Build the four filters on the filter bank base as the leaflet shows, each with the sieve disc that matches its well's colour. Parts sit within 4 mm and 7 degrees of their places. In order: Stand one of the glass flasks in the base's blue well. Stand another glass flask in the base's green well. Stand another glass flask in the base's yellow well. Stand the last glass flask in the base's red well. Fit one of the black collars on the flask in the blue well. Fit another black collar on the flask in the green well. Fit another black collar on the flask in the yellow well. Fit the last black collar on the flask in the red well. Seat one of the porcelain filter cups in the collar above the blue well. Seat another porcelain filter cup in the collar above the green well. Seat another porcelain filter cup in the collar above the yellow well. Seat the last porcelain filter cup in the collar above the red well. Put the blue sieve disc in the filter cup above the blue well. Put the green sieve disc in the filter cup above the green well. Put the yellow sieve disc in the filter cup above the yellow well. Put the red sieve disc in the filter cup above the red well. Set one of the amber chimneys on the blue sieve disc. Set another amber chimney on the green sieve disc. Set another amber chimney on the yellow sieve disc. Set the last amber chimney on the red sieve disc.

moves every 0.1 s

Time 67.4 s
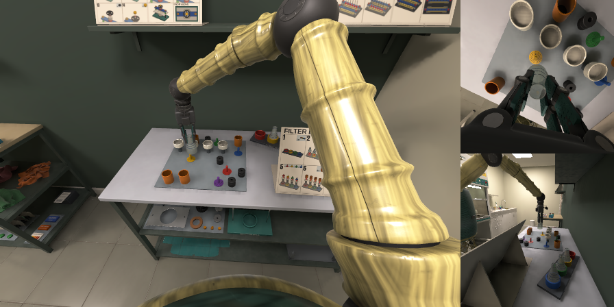C539 R456614423500600500597500523023e540504355 E487540

R543487527e532501504
R544491528
R547496529500500500500
R547499528
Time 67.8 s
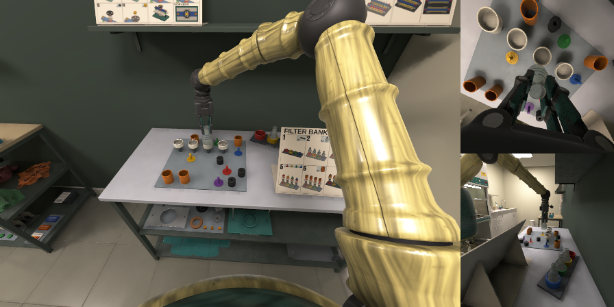C539 R475610435500600500597500523023e554505357 E487540

R546500528e527510506
R545499529e526511506
R546500528e524511505
R546500528e522511505
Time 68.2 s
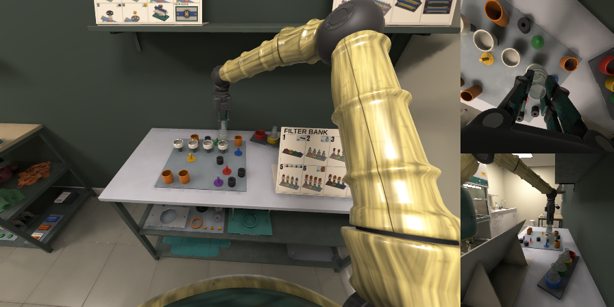C539 R495610447500600500597500523023e565509359 E487540

R546501528e521513505
R546502528e520514506
R546504528e519515506
R546504528e517516506
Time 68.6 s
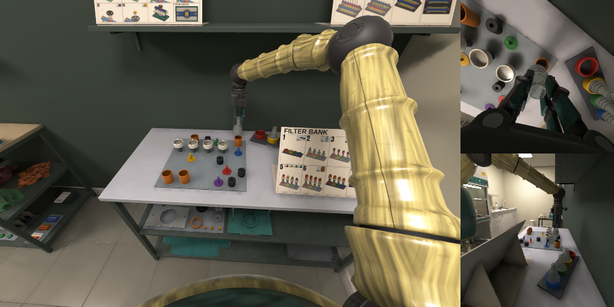C539 R515612460500600500597500523023e574516362 E487540

R546504528e515518506
R545504528e513520507
R545504528
R543506527
